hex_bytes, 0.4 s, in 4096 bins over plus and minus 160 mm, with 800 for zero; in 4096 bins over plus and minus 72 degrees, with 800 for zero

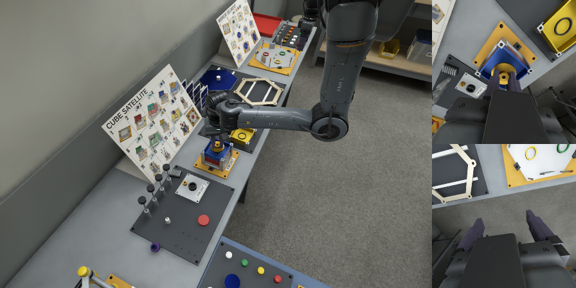R 447 647 1225, 0 100 0, 43 0 90, 94. L 8 762 647, 0 100 -2, 100 0 8, 21. Base. Camera 862, 0 76 65, 100 0 0

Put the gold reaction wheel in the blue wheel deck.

8008008008008008000008067FA8B27FF80E7FEFFF800800800
